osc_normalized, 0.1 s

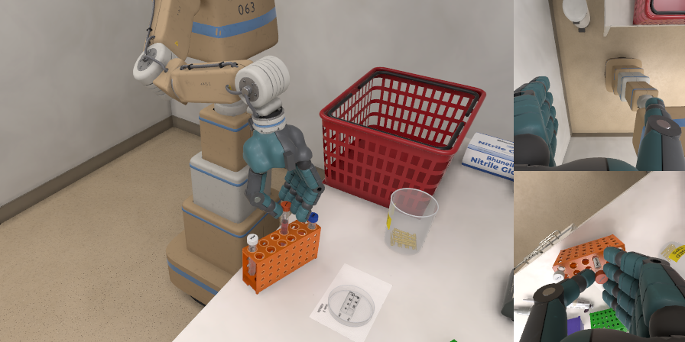R 564 -566 1074, 19 7 -98, 56 82 16, 12, tips 0 -20 179, 43 17 183, 14 17 183, -14 17 183, -43 17 183. L 281 336 1388, 0 0 -100, 0 -100 0, 156, tips 0 97 180, 43 -93 183, 14 -93 183, -14 -93 183, -43 -93 183. Camera 882 -1159 1617, -45 69 -57, 83 56 2

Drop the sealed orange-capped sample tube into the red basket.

[-0.001, 0.002, 0.110, 0.000, 0.000, 0.000, 1.00, 0.000, 0.000, 0.000, 0.000, 0.000, 0.000, 0.000, 0.000, 0.000, 0.000, 0.000, 0.000, 0.000, 0.000, 0.000, 0.000, 0.000, 0.000, 0.000, 0.000, 0.000, -1.00, 0.000, 0.000, 0.000, 0.000, 0.000, 0.000, 0.000, 0.000, 0.000, 0.000, 0.000, 0.000, 0.000, 0.000, 0.000]
